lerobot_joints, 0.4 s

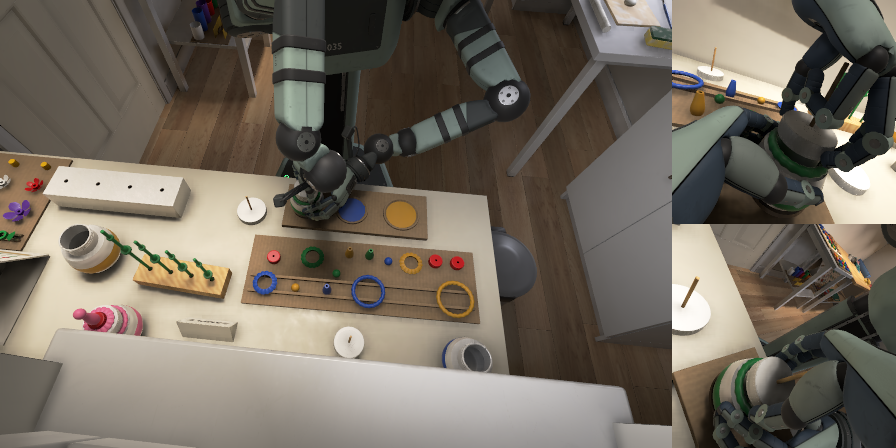R joints 133 -17 -11 98 -43 -69 -151, 391 -161 840, 0 -1 -100, -99 -10 0, 51, tips 13 6 104, 20 70 105, 5 69 105, -9 34 55. L joints 72 21 60 111 -28 30 -36, 393 -159 802, -16 -94 -31, -99 17 0, 66, tips 13 -1 105, 18 -78 107, 4 -80 105, -10 -79 102. Torso joints 622. Base. Camera 820 -210 1478, -45 13 -88, 23 97 2
{"right_j1.pos": 133.2, "right_j2.pos": -16.7, "right_j3.pos": -10.7, "right_j4.pos": 97.8, "right_j5.pos": -43.3, "right_j6.pos": -68.9, "right_j7.pos": -151.1, "right_grip.pos": 63, "right_thumb_x.pos": 12.6, "right_thumb_y.pos": 5.7, "right_thumb_z.pos": 104.4, "right_index_x.pos": 20.3, "right_index_y.pos": 69.6, "right_index_z.pos": 105.4, "right_middle_x.pos": 4.8, "right_middle_y.pos": 68.7, "right_middle_z.pos": 105.3, "right_ring_x.pos": -8.5, "right_ring_y.pos": 34.0, "right_ring_z.pos": 55.2, "left_j1.pos": 72.1, "left_j2.pos": 20.7, "left_j3.pos": 60.4, "left_j4.pos": 111.1, "left_j5.pos": -28.1, "left_j6.pos": 29.7, "left_j7.pos": -35.9, "left_grip.pos": 81, "left_thumb_x.pos": 13.0, "left_thumb_y.pos": -0.8, "left_thumb_z.pos": 105.1, "left_index_x.pos": 17.6, "left_index_y.pos": -78.3, "left_index_z.pos": 107.0, "left_middle_x.pos": 3.8, "left_middle_y.pos": -79.8, "left_middle_z.pos": 105.4, "left_ring_x.pos": -10.1, "left_ring_y.pos": -79.5, "left_ring_z.pos": 102.2, "t1.pos": 621.5, "forward.pos": 0.0, "left.pos": 0.0, "turn_left.pos": 0.0}

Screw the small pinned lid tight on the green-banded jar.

{"right_j1.pos": 133.1, "right_j2.pos": -13.7, "right_j3.pos": -9.5, "right_j4.pos": 98.0, "right_j5.pos": -42.4, "right_j6.pos": -68.3, "right_j7.pos": -147.0, "right_grip.pos": 41, "right_thumb_x.pos": 13.7, "right_thumb_y.pos": 28.1, "right_thumb_z.pos": 101.5, "right_index_x.pos": 19.1, "right_index_y.pos": 59.5, "right_index_z.pos": 104.5, "right_middle_x.pos": 4.8, "right_middle_y.pos": 60.3, "right_middle_z.pos": 103.2, "right_ring_x.pos": -8.5, "right_ring_y.pos": 34.0, "right_ring_z.pos": 53.1, "left_j1.pos": 72.0, "left_j2.pos": 20.5, "left_j3.pos": 60.4, "left_j4.pos": 110.9, "left_j5.pos": -28.3, "left_j6.pos": 29.7, "left_j7.pos": -36.2, "left_grip.pos": 63, "left_thumb_x.pos": 11.5, "left_thumb_y.pos": -46.6, "left_thumb_z.pos": 96.1, "left_index_x.pos": 16.9, "left_index_y.pos": -62.2, "left_index_z.pos": 108.1, "left_middle_x.pos": 3.4, "left_middle_y.pos": -63.0, "left_middle_z.pos": 104.1, "left_ring_x.pos": -8.8, "left_ring_y.pos": -70.1, "left_ring_z.pos": 102.1, "t1.pos": 621.4, "forward.pos": 0.1, "left.pos": -0.2, "turn_left.pos": 0.0}
